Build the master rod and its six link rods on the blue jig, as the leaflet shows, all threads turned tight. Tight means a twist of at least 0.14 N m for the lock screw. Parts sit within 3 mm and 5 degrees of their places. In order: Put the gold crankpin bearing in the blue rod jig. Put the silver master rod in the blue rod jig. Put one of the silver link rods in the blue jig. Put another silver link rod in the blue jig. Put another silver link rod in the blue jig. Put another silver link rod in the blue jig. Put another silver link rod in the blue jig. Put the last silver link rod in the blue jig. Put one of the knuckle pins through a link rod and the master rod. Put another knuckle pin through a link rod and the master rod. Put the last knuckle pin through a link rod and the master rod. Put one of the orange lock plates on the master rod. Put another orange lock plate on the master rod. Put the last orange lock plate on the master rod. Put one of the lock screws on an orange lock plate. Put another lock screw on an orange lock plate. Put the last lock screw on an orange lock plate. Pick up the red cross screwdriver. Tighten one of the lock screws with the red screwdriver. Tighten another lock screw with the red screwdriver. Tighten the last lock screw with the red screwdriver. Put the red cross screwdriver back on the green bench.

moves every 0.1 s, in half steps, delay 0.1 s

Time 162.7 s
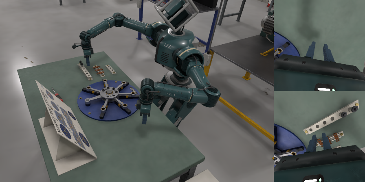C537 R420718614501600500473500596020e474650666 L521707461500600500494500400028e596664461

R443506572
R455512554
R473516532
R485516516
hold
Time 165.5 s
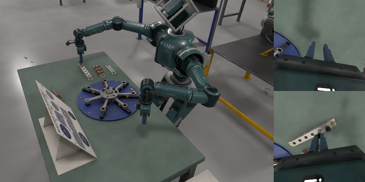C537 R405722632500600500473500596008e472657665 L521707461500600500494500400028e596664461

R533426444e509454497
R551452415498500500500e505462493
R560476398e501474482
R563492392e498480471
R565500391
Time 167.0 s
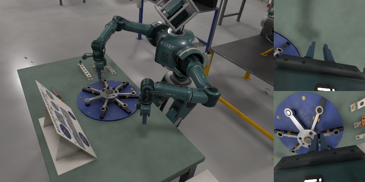C537 R454706553500600500473500596008e475642627 L521707461500600500494500400028e596664461

R560504400
R548512420
R535522441
R519526466
R506524487
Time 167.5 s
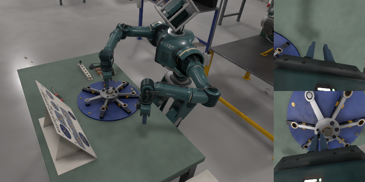C537 R467710531500600500473500596008e484647605 L521707461500600500494500400028e596664461

R500512498
hold
R500500502
hold
hold
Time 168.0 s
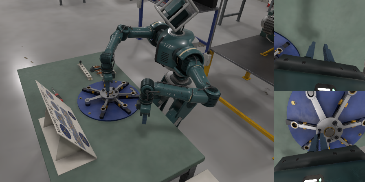C537 R467712530500600500473500596008e484649603 L521707461500600500494500400028e596664461

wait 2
R498502500
R498504500500498502500
R500508500
R500510500
R500512500
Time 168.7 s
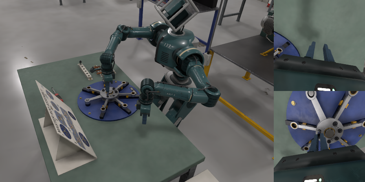C537 R467714530499600499472500596008e484649603 L521707461500600500494500400028e596664461

R500512500
R500512500
R500510500
R500510500
R500512500
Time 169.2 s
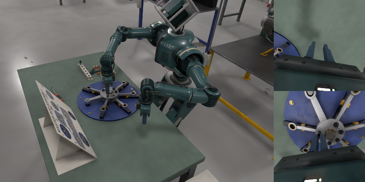C537 R467717530499600499472500596008e484651603 L521707461500600500494500400028e596664461

R500512500
R500510500
R500510500
R500512500
R500512500
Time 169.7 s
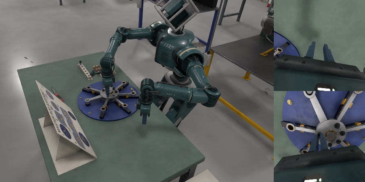C537 R467720530499600499472500596008e484652603 L521707461500600500494500400028e596664461

R500510500
R500510500
R500512500
R500512500
R500508500
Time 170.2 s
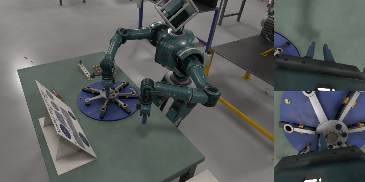C537 R467723530499600499472500596008e483654603 L521707461500600500494500400028e596664461

hold
hold
R500502500500500500512
R498500500
hold
hold
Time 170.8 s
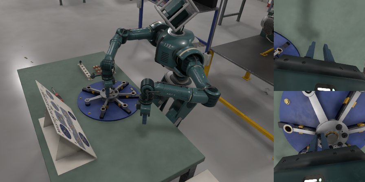C537 R467724530499600499472500596018e484654603 L521707461500600500494500400028e596664461

hold
hold
hold
R497478504
R492460513
R470466548
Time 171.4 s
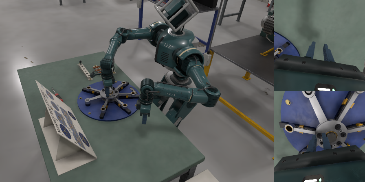C537 R466721531499600499472500596020e483653603 L521707461500600500494500400028e596664461

R451482586
R440494604
R437498606e470482593
R440500602
R440500604
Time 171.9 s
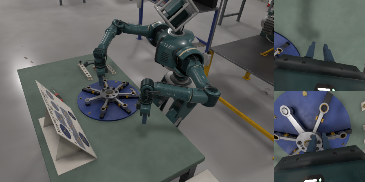C537 R452717555499600499472501596020e475647623 L521707461500600500494500400028e596664461

R440502604
R440500604
R440500604
R437502606
R440502604
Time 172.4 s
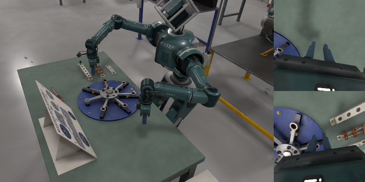C537 R435717583499600499472501596020e472647647 L521707461500600500494500400028e596664461

R440500604
R438500604502500500500
R438502602e505508537
R439502606e503504531
R439500606e502512527
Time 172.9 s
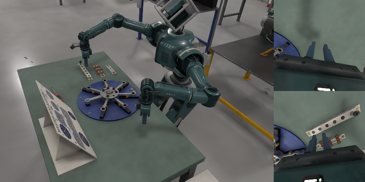C537 R418718612499600500472500596020e473650662 L521707461500600500494500400028e596664461

R442500601e499518518
R445502593
R454506576502500500500
R465514559
R478518537
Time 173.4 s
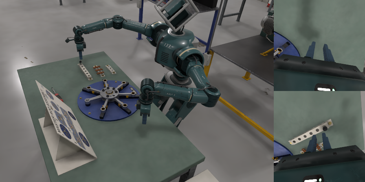C537 R404718635500600500472500596020e473654665 L521707461500600500494500400028e596664461

R489516519500500500500
R495508505
hold
hold
R500500500
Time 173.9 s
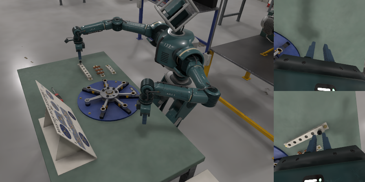C537 R401721640500600500472500596020e472657664 L521707461500600500494500400028e596664461

hold
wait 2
R500516500500502500500
R500530500
R498532502
R498522502
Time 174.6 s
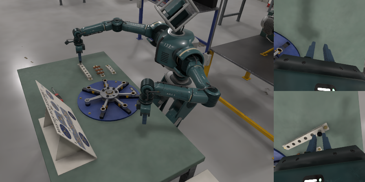C537 R401725640500600500473500596020e472659664 L521707461500600500494500400028e596664461

R500512500
hold
hold
hold
R500500500500500500480
hold
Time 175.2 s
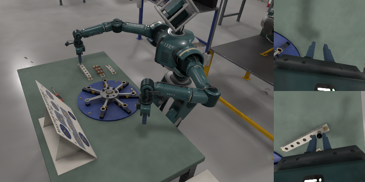C537 R401728640500600500473500596020e472661663 L521707461500600500494500400028e596664461

hold
hold
hold
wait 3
R500476500
R502450498
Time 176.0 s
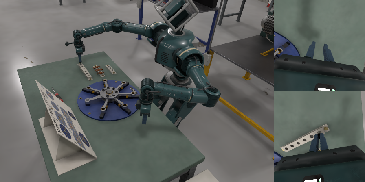C537 R401728640500600500473500596008e472661663 L521707461500600500494500400028e596664461

R505424491
R515414480
R534426449500500498500
R554450421
R567476405e510464503
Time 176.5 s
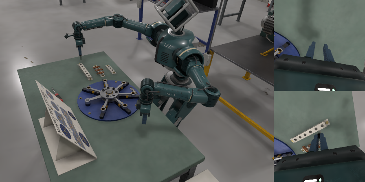C537 R405709635500600500473500596008e473651666 L521707461500600500494500400028e596664461

R570492397
R570500397
R570500395
R570500397
R572500396
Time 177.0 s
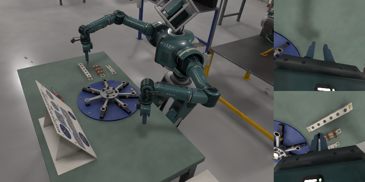C537 R422706610500600500473500596008e474644663 L521707461500600500494500400028e596664461

R570500395
R570500397e497484439
R570500399e500484433
R572498396e503488428
R570498397e506492422
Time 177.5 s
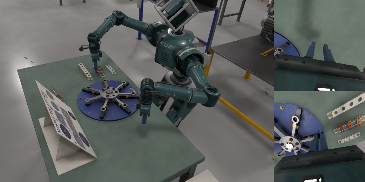C537 R444706579500600500473500596008e473640647 L521707461500600500494500400028e596664461

R570500397
R568500399
R570500397
R568502401
R564506409
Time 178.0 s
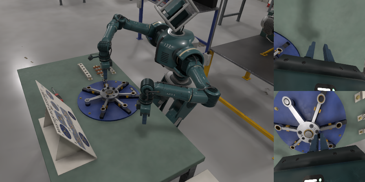C537 R463706551500600501473500596008e477640624 L521707461500600500494500400028e596664461

R552514425
R537522445
R521526471
R508524489
R500512498
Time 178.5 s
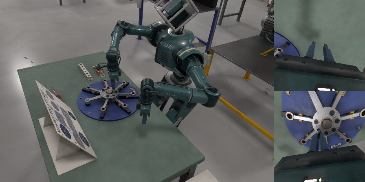C537 R476711534500600501473500596008e483644607 L521707461500600500494500400028e596664461

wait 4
R500500500
hold
hold
R500502500
R500506500
R500510500
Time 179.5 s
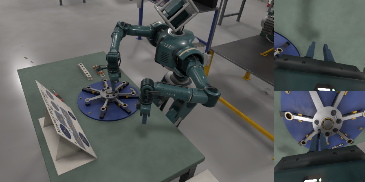C537 R476713533500600500473500596008e483645607 L521707461500600500494500400028e596664461

R502510500
R502510500
R500510500
R500512500
R500512500
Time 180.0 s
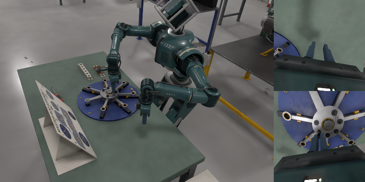C537 R476716533500600500473500596008e483646607 L521707461500600500494500400028e596664461

R500512500
R500510500
R500510500
R500512500
R500512500
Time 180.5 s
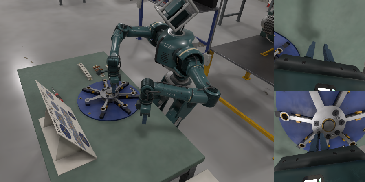C537 R476719533500600500473500596008e483648607 L521707461500600500494500400028e596664461

R500510500
R500510500
R500510500
R500510500
R500512500
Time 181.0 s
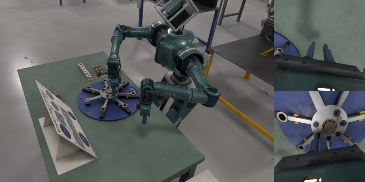C537 R476722533500600500473500596008e482649606 L521707461500600500494500400028e596664461

R500512500
R500508500
hold
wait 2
R500502500500500500512
hold
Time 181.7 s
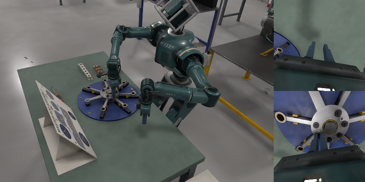C537 R476724533500600500473500596008e482650606 L521707461500600500494500400028e596664461

R500500500
hold
hold
hold
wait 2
R497480504500498500540
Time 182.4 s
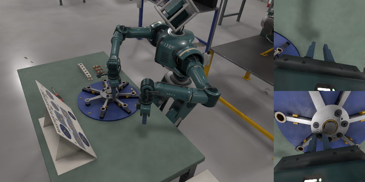C537 R476724533500600500473500596020e482650606 L521707461500600500494500400028e596664461

R494462513500492500540
R483466544500474500540
R470480578500456500538
R460492601500442500500e465482596
R457498609500434500500e470486605
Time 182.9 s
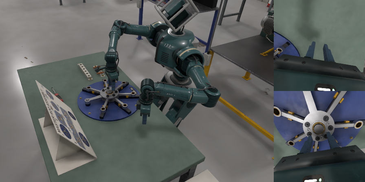C537 R471717545500600500450500587053e478646616 L521707461500600500494500400028e596664461

R457500611502430500500
R457500613502430500500
R457500613502432498500
R454500614502432498500
R457502613500432500500
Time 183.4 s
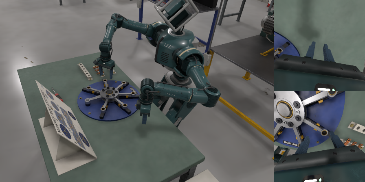C537 R459717576500600500408500539069e472645646 L521707461500600500494500400028e596664461

R457502613500432500500
R457502611502430500500
R460506605502430500500e523508578
R466522590502436500500e521514564
R473538569502446500500
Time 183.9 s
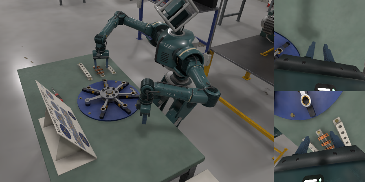C537 R447718606500600499403500476069e476649672 L521707461500600500494500400028e596664461

R481548546502460500500
R488550525500472500500
R496538512500484500500
R499526504
R500514500
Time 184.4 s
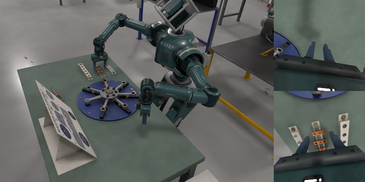C537 R444729615500600500414500449069e478655679 L521707461500600500494500400028e596664461

hold
hold
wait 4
R500514498
R501526496500498500500
R500528498
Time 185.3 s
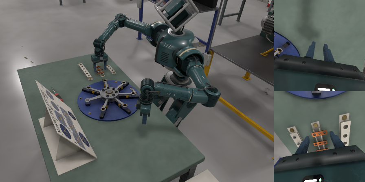C537 R443732615500600500414500449069e477656679 L521707461500600500494500400028e596664461

R500522500
R500512500
hold
hold
R500500500500500500460
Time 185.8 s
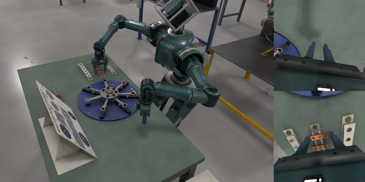C537 R444736614500600500414500448069e477658678 L521707461500600500494500400028e596664461

R500500500500500500460
R500500500500500500460
R500500500500500500460
R500500500500500500490
R500500500500500500490
R500500500500500500490
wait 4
R501476496
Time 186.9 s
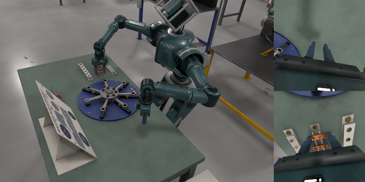C537 R443736614500600500414500448055e477658678 L521707461500600500494500400028e596664461

R504448488500498500500
R508422471500494500500e498464486
R514412448500490498500e493456467
R520434418502490498500
R528464395502490500500
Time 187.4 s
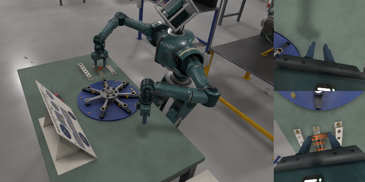C537 R446719606500600500417500444055e476651675 L521707461500600500494500400028e596664461

R532488383500490500500
R530498381498490500500
R530500383498490500500e489496399
R532500383500490500500
R531500387500490502500
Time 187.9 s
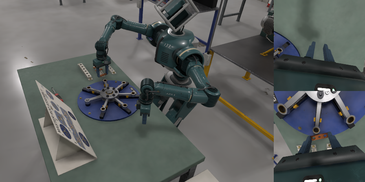C537 R454717574501600501423501436055e471649649 L521707461500600500494500400028e596664461

R528500395498490502500
R521504412498492500500
R518510432500494500500
R513512457
R506514477
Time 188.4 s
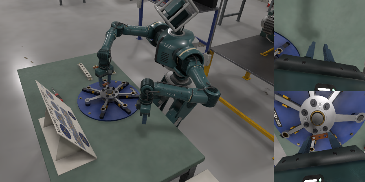C537 R461718550500600501428501431055e474651624 L521707461500600500494500400028e596664461

hold
R500502498
R500500500
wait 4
R500502500
R502506500498500500500
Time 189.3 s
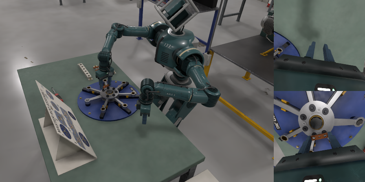C537 R462720548500600501428501431055e475653621 L521707461500600500494500400028e596664461

R502508500
R500510500
R500512500
R500512500
R500510500
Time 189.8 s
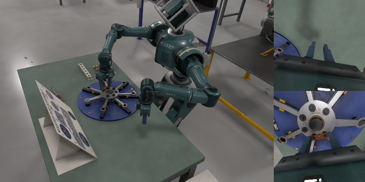C537 R462722548500600500428500431055e474654621 L521707461500600500494500400028e596664461

R500510500
R500508500
R500500500
hold
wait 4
R500500500500500500511
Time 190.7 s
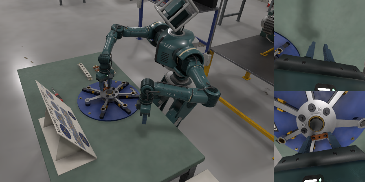C537 R462724548500600500428500431055e474655621 L521707461500600500494500400028e596664461

hold
hold
hold
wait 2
R499480504
R496460516
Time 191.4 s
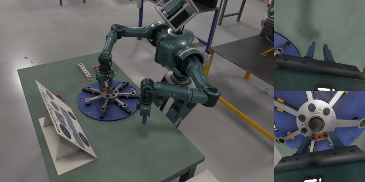C537 R462724548500600500428500431066e474655621 L521707461500600500494500400028e596664461

R484464552500504500500
R474480593500508500500
R467492614500510500500
R467498614500510500500
R469500613500510498500
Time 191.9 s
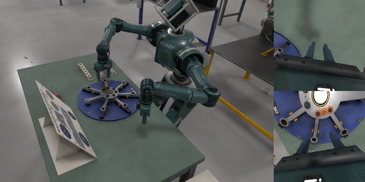C537 R456717569500600499424499435066e471650639 L521707461500600500494500400028e596664461

R469502615502508498500e509496600
R468502617502508500500e516496597
R468500617500510500500e520502594
R466500616500510498500e525506589
R467504614502508498500
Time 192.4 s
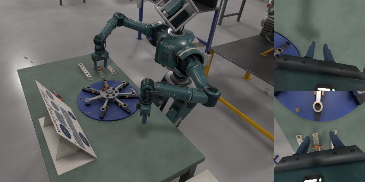C537 R447717601500600499418500442066e474650667 L521707461500600500494500400028e596664461

R470518603502508500500
R476534591502508500500
R482548564500508500500
R489554533500506500500
R496544514
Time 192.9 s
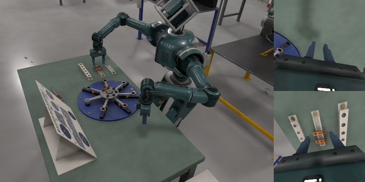C537 R440725624500600499414500448066e481655685 L521707461500600500494500400028e596664461

R499528504
R500512502
R500504500
hold
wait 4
R498514500
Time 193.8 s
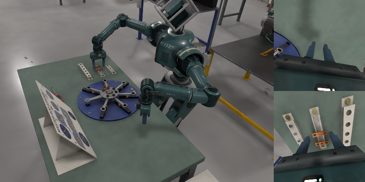C537 R440730625500600500414500449066e481658685 L521707461500600500494500400028e596664461

R498528500
R500530500502500502500
R500522500
R500512500500498500500
Re500492498
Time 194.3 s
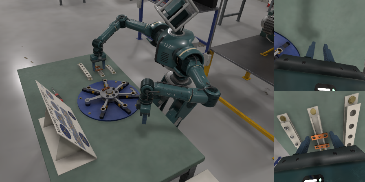C537 R439736625499600500414500449066e480660684 L521707461500600500494500400028e596664461

hold
hold
hold
R500500500500500500460
R500500500500500500460
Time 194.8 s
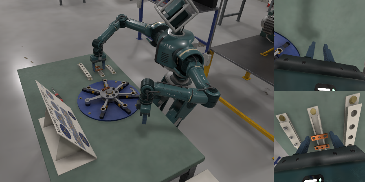C537 R439736625500600500415500448066e480659684 L521707461500600500494500400028e595664461

R500500500500500500460
R500500500500500500490
R500500500500500500490
R500500500500500500490
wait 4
R501474496500502500500
R504446488
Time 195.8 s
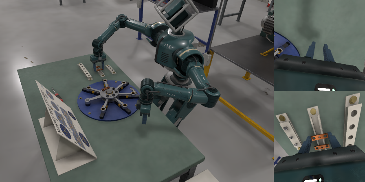C537 R439736625500600500414500448055e480659684 L521707461500600500494500400028e595664461

R511422469500504500500
R518412446500508500500
R529436417500508500500
R537468392500508500500
R540488381500508500500e468482414
